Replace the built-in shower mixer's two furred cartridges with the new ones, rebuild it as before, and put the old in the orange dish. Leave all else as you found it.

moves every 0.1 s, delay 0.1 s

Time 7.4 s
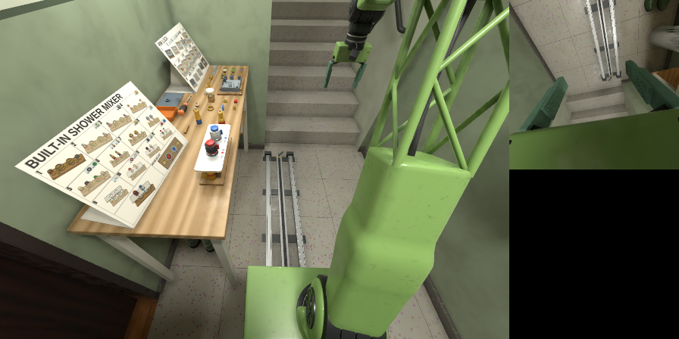C549 R588590440500600500400500504104e567479337

hold
R500497500
R500490500e500491500
R500482500e500482500
R500476500e500477500
R500474500e500478499
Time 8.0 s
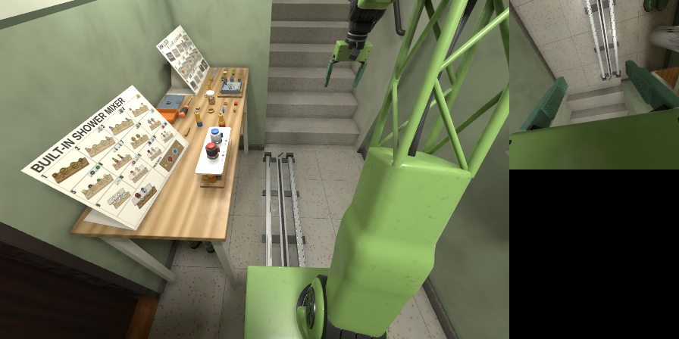C549 R588589440500600500400500504104e567479336

R500476500e500479499
R500480500e500480500
R500487500e500481503
R500494500e500488503
hold
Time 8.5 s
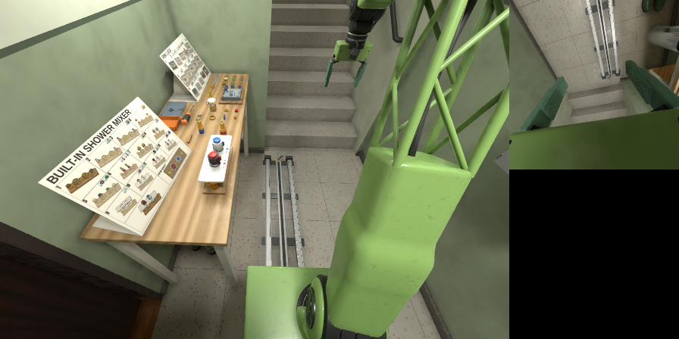C549 R589590440500600500400500504104e567479337

hold
hold
hold
R491506492500493500460
R480513484500485500460
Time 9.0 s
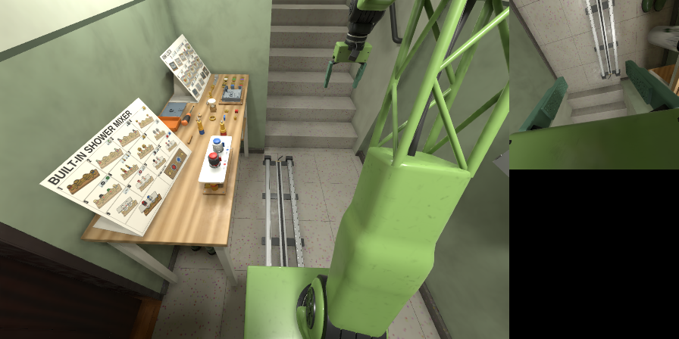C549 R587591439500600500400500500103e566478336

R468520474500477500460
R462526468500471500466
R456529463500467500500
R454530462500466500500
R455530463500466500500
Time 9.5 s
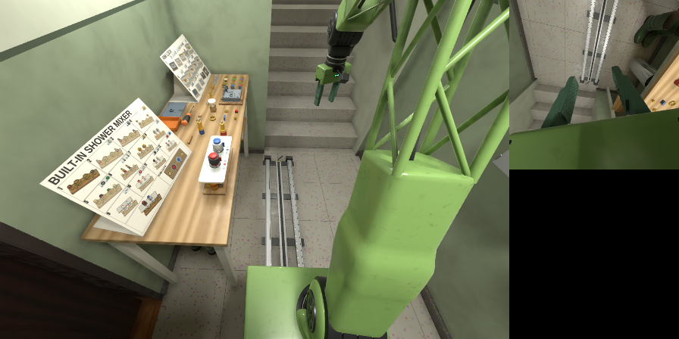C549 R567605422500600500414501449058e558474328

R459528465500468500500
R467523472499474501500
R475517480499482501500
R487508489499490500500
R495502496500497500500
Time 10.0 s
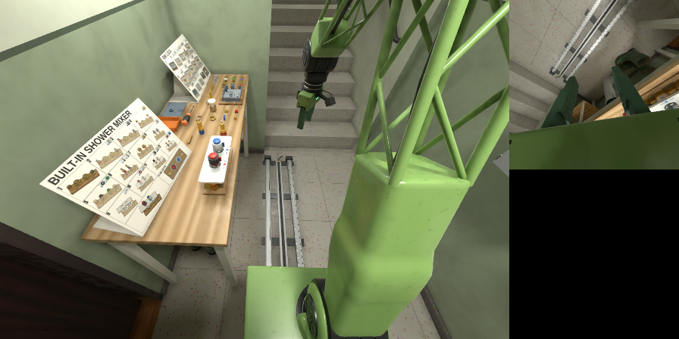C549 R551615409501600500442500419058e551473325

hold
hold
B500500501
B500500507
B499500519
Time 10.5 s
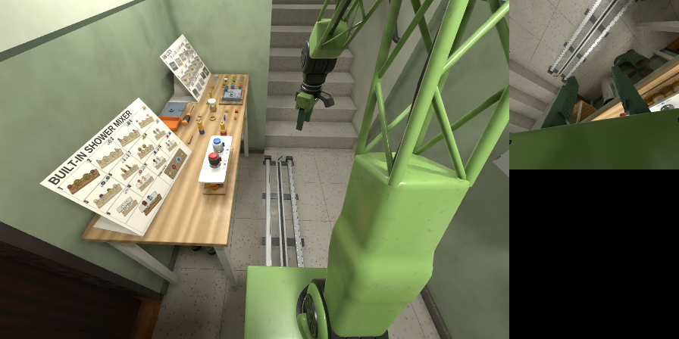C549 R551615409500600500442500419058e551473325

B499500534
B499500547
B499500558
B498500567
B498500572
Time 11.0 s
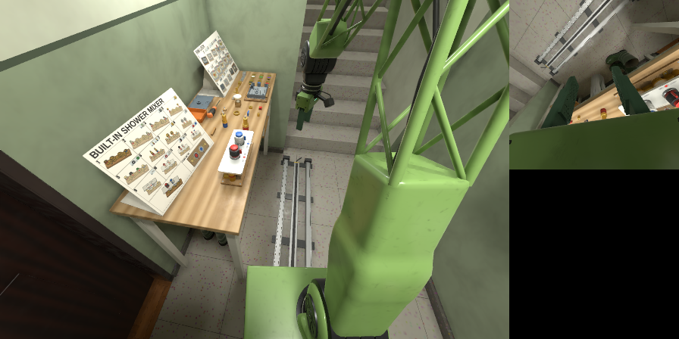C549 R551615409500600500442500419058e551473325

B498501575
B498501575
B498500572
B498500566
B499501558
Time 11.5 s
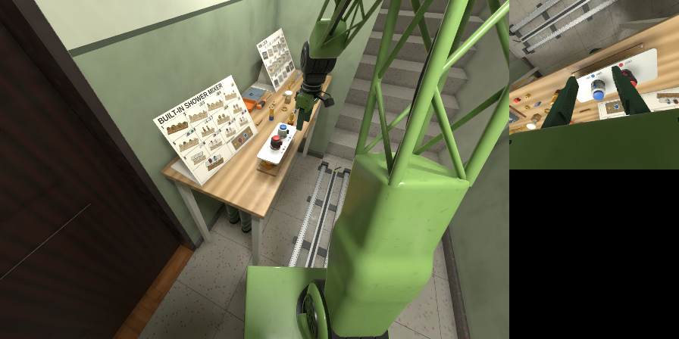C549 R551615409500600500442500419058e551473325

B499501548
B499500535
B499500521
hold
hold
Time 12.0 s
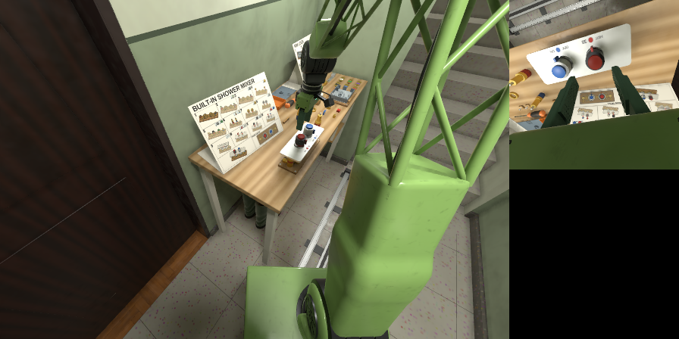C549 R551615409500600500442500419058e551473325

hold
hold
R501508498
R503516496
R502522497
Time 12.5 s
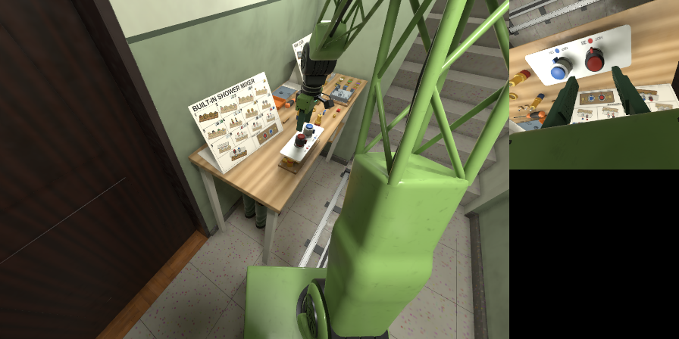C549 R551619408500600500442500419058e551473326

R501523498
R500527499
R500529500
R500527500
R500521500
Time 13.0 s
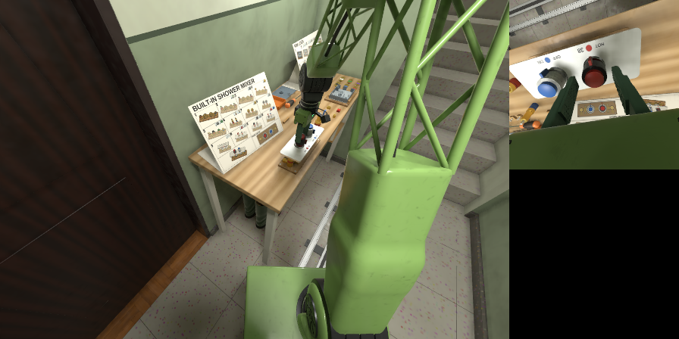C549 R552633408500600500442500419058e551478336

R500511500
hold
hold
hold
R500500500500500500460
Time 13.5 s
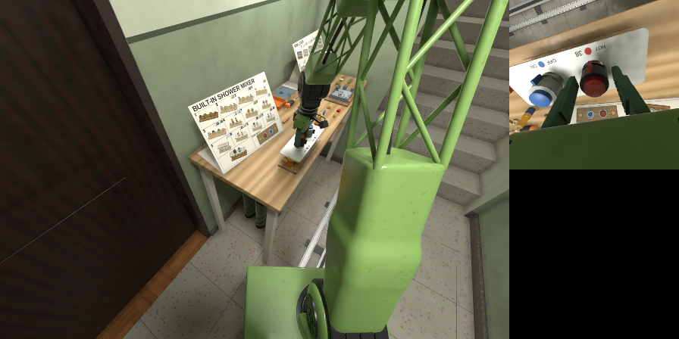C549 R552636408500600500442500419058e551479339

R500500500500500500460
R500500500500500500460
R500500500500500500460
R500500500500500500490
R500500500500500500490
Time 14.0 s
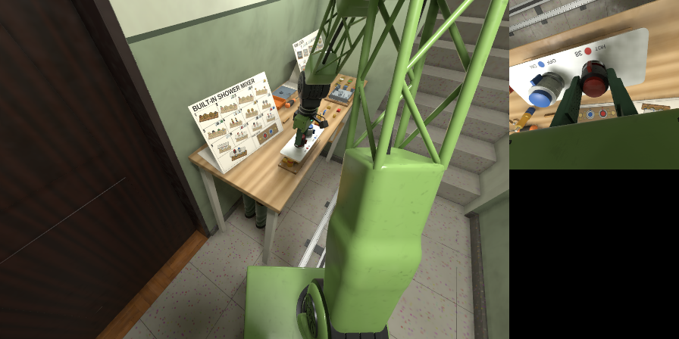C549 R551636408500600500442500419041e551479339

R500497500500500500490
R500485500
R501470502
R504463511
R508464524
R513474539
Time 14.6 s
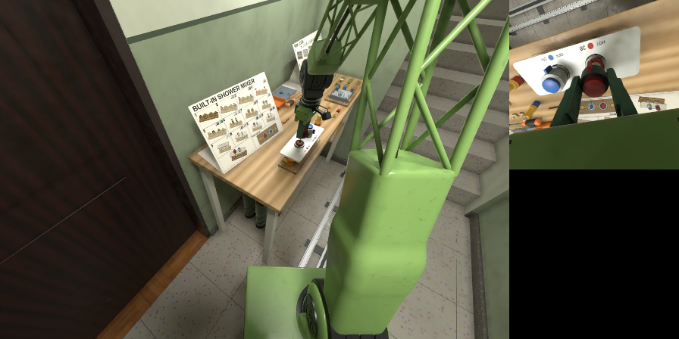C549 R553623411500600500442500419041e552476331

R517488551
R518503557
R518511556
R518518554
R518525552
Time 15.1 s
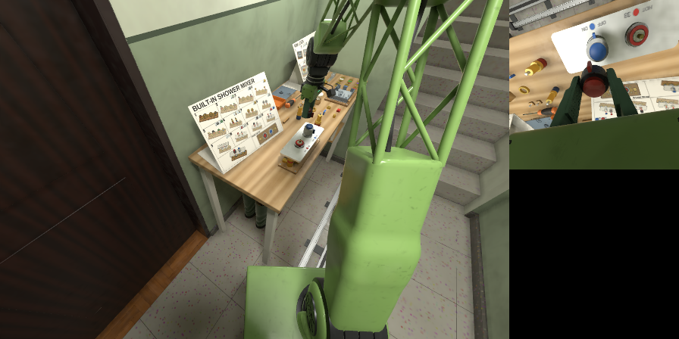C548 R561620435500600499442500419041e556483346

R516531549
R514536546
R513542540
R511547533
R508546523
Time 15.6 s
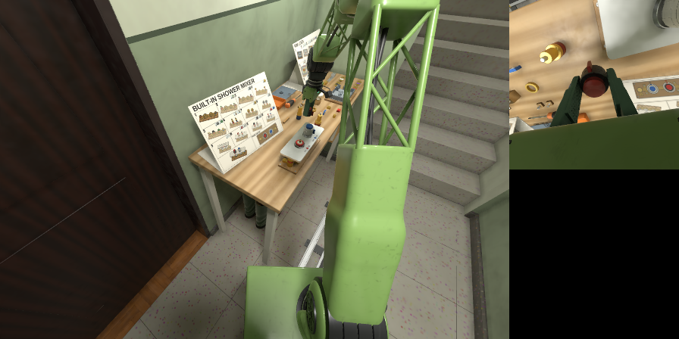C549 R570639461500600499442499419041e562504375

R505541515
R503531507
R501522503
R500511500
hold
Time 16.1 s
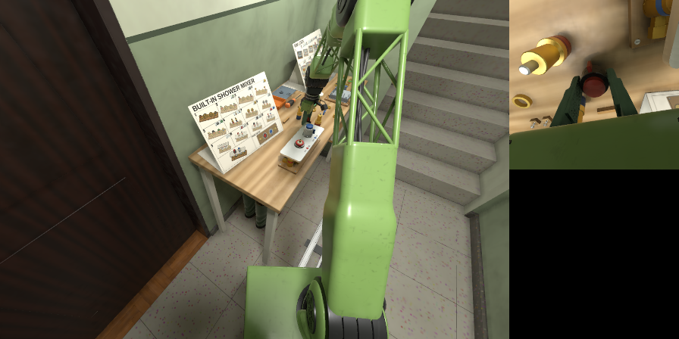C549 R572655467500600500442500419041e564513383

hold
hold
R500507500
R500513500
R500512501
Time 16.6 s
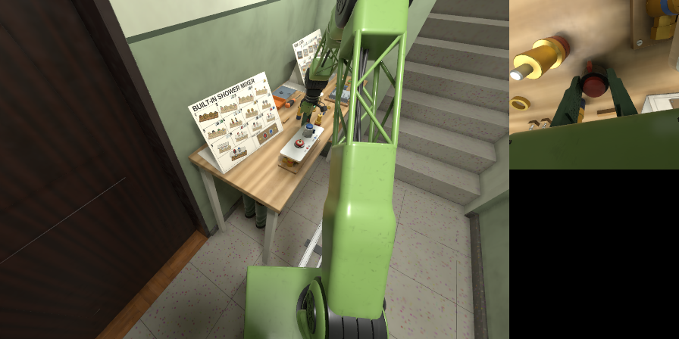C548 R572658467500600500442500419041e564514385

R499504500500499500500
hold
R500500500
hold
hold
R500500500500500500517
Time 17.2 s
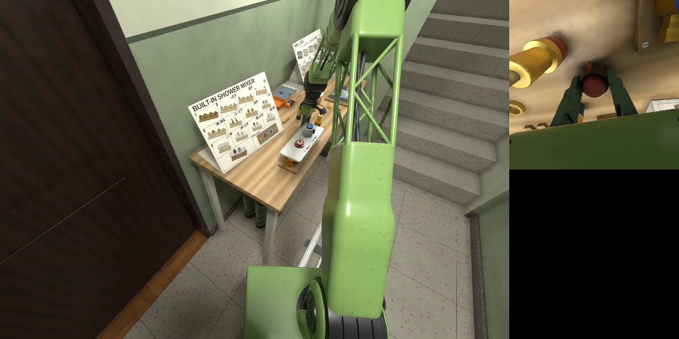C549 R572660467500600500442500418041e564515386

hold
hold
hold
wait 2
R500496500
R500489500
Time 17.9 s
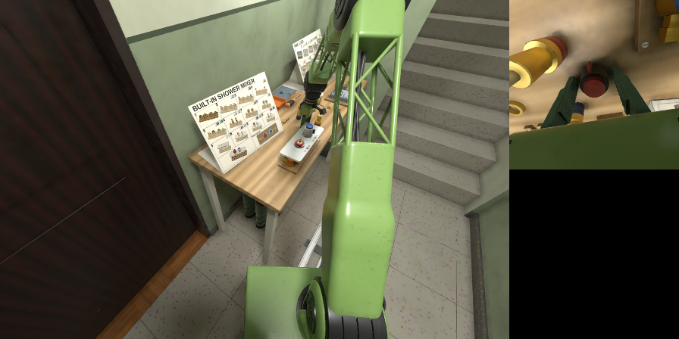C549 R572660467500600500442500418058e564515385

R500481500
R500474500
R499465494
R497453484
R494448470
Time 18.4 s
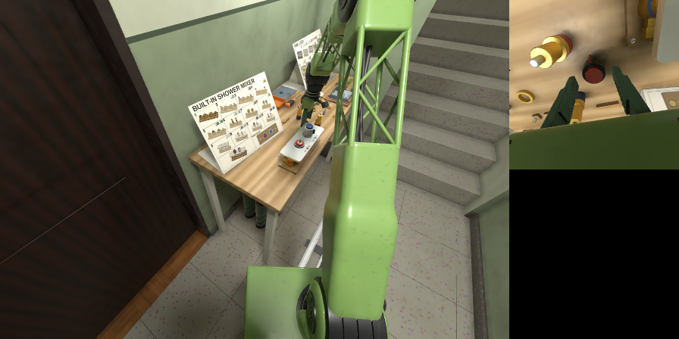C549 R571646465500600500442500418058e562505376

R492452456
R491460446
R490467440
R490480439
R490495442
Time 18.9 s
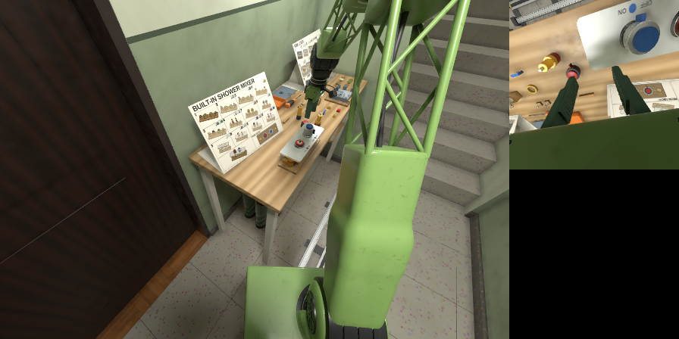C549 R567624440500600501442501418058e559485349

R492511456
R496525478
R499530495
R500525501
R500514500
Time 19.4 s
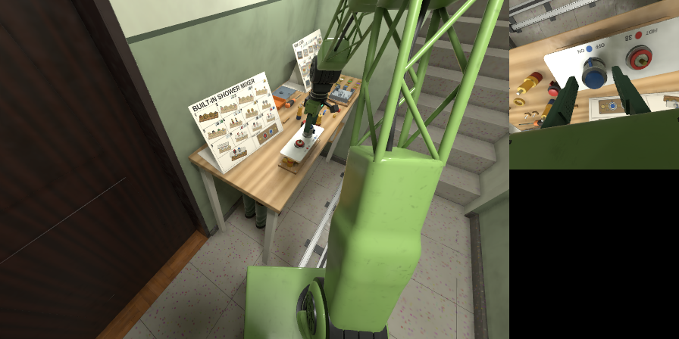C549 R564633425500600500442500418058e558484348

R500506500
hold
hold
R500500500500500500460
R500500500500500500460
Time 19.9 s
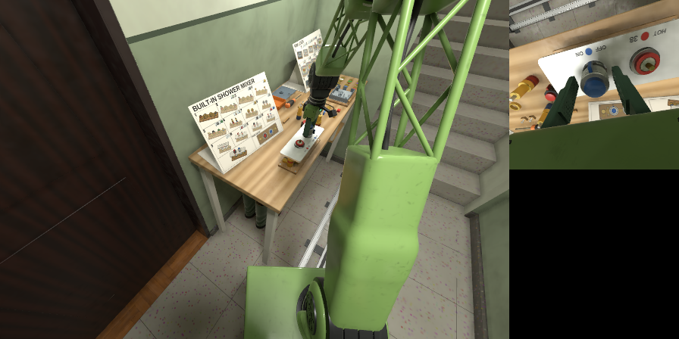C549 R564635425500600500442500418058e558485349

R500500500500500500460
R500500500500500500460
R500500500500500500490
R500500500500500500490
R500492500500500500490
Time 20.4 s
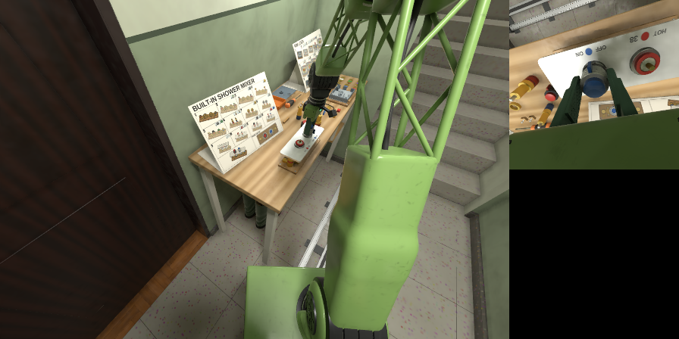C549 R564636425500600500442500418041e558485349

R500478500
R492471506500503500500
R477475516500509500500
R465493525500515500500
R462515527500521500500
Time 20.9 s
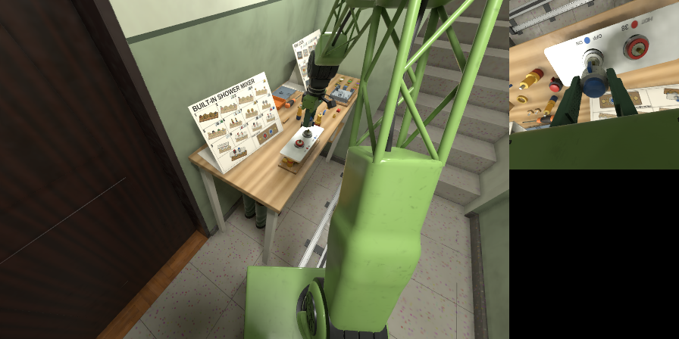C549 R558625429500600500435500424041e553483346

R467536524500525501500
R475549517500526501500
R484551511501527500500
R491547506501527500500
R496538502500523500500
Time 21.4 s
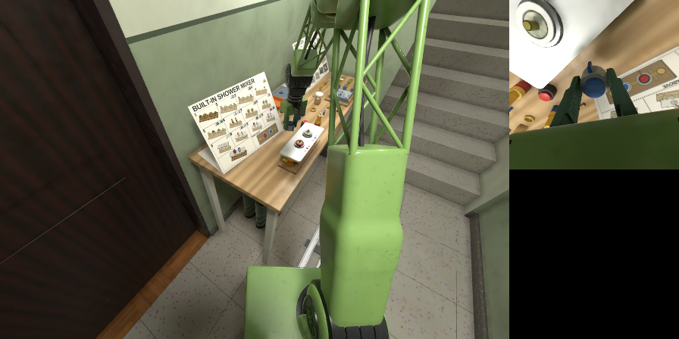C549 R544646439500600500408500461041e547496365

R499527500500518500500
R499516501500512500500
R500506500
hold
hold
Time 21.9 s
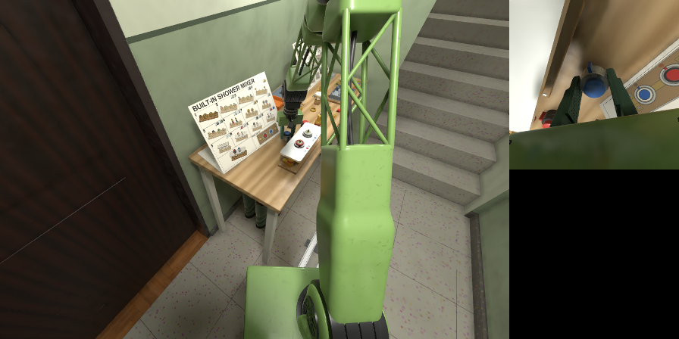C549 R543657439500600499401500484041e546500371

R500507500
R500513499
R500511500
R501503499501500500500
hold
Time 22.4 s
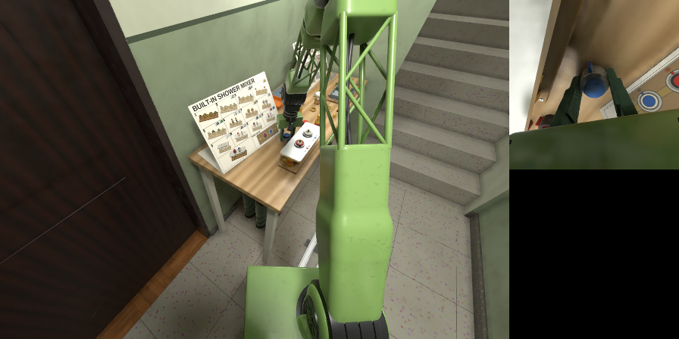C549 R543660439500600500401500483041e546502373

hold
R500501500500500500517
hold
hold
hold
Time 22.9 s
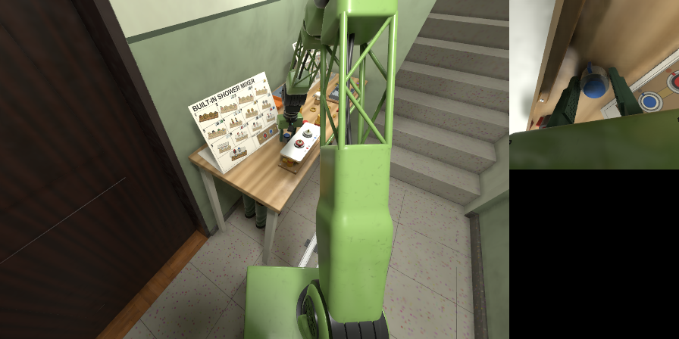C549 R543660439500600500401500484058e546502373

R500498500
R500492500
R500485500
R500477500
R500469500500501500500
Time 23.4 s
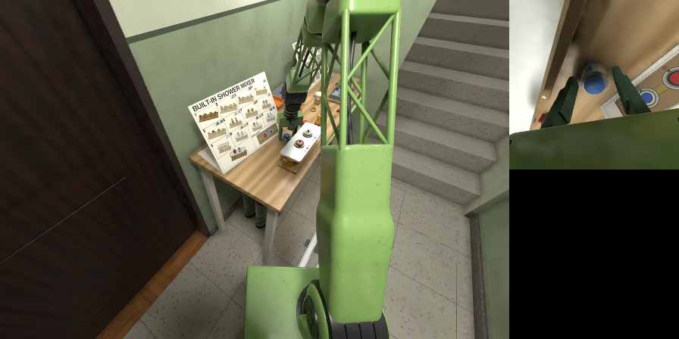C549 R543656439500600500401500484058e546499369

R502457497500507500500
R505447492499515500500
R513445480499524500500
R521453468500531500500
R527472459500535500500
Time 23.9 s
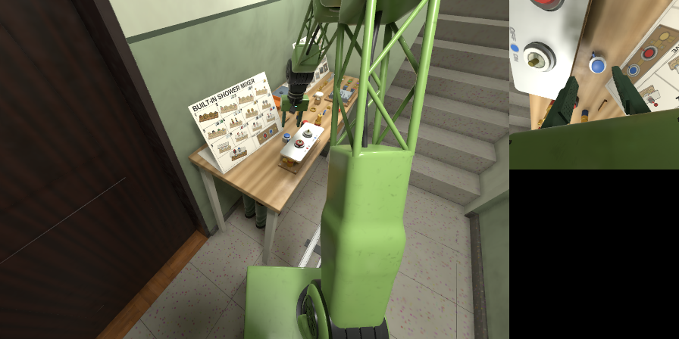C549 R547631433500600500401500510058e550485349

R527490458500534500500
R521507468499528500500
R513514479499520500500
R506512491499510500500
R502504497500503500500
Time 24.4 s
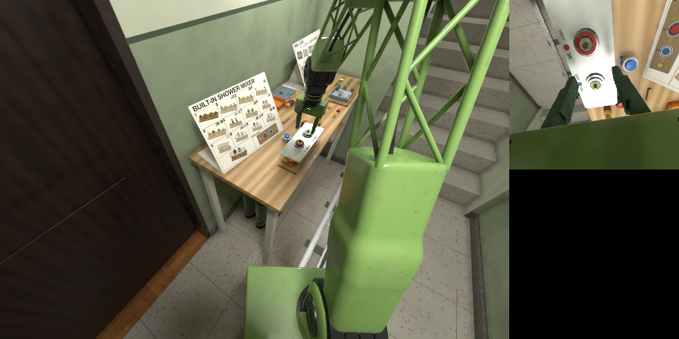C549 R557629417500600500417500555058e554480340

R500500499
hold
R500501500500500500540
R499504500500500500540
R499509500500500500540
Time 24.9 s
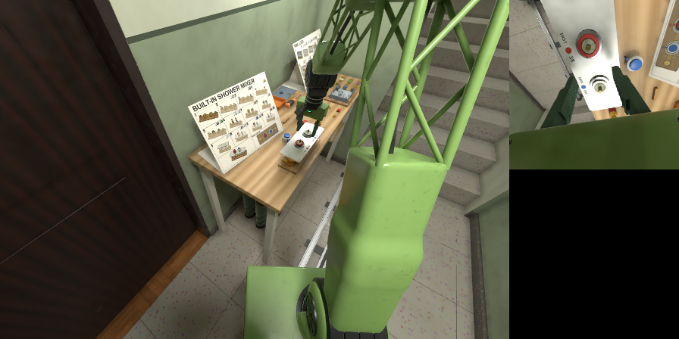C549 R558631416500600500418500558062e555480341

R499513500500500500536
R499515500
R499514500
R499512500
R500509500
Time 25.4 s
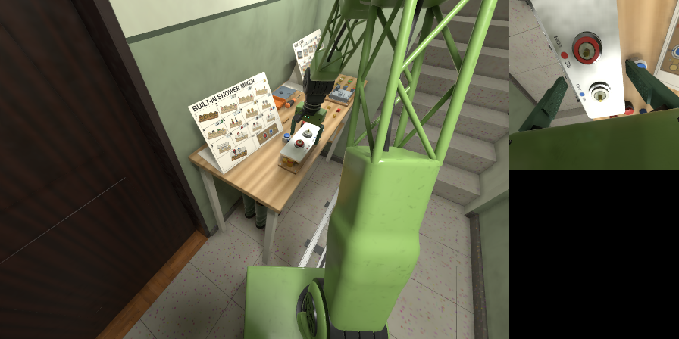C549 R557638416500600500418500558104e555483346

R500507500
hold
hold
hold
R500500500500500500460
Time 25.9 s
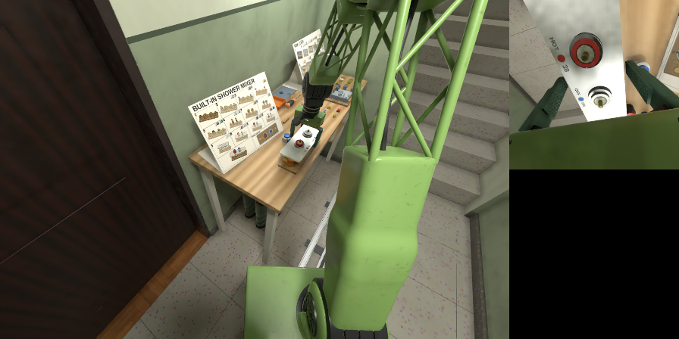C549 R557640416500600500418500558104e555484347

R500500500500501500460
R500500500500501500460
R500500500500500500460
R500500500500500500490
R500500500500500500490
